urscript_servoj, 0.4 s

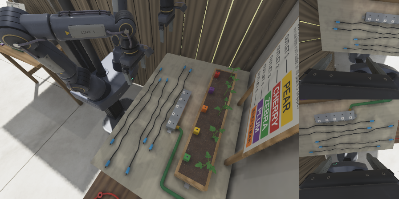R joints -27 13 8 97 -18 82 40, 368 -84 331, 0 0 -100, 0 -100 0, 110. L joints -6 -1 0 102 -20 82 10, 360 265 329, 0 0 -100, 0 -100 0, 110. Torso joints 527. Base. Camera 679 -437 769, -35 46 -81, 87 48 -10
servoj([-0.4772, 0.2302, 0.1337, 1.6989, -0.3181, 1.4303, 0.6897]) # right
rq_move(0) # right
servoj([-0.1107, -0.0183, 0.0078, 1.7757, -0.3500, 1.4372, 0.1752]) # left
rq_move(0) # left
set_torso([0.527])
set_base([0.000, 0.000, 0.0000])

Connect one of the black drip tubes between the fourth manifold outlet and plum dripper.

servoj([-0.4600, 0.2575, 0.1300, 1.6971, -0.3325, 1.4300, 0.6273]) # right
rq_move(93) # right
servoj([-0.1078, 0.0157, 0.0051, 1.7751, -0.3708, 1.4278, 0.1320]) # left
rq_move(93) # left
set_base([0.000, 0.000, -0.0001])
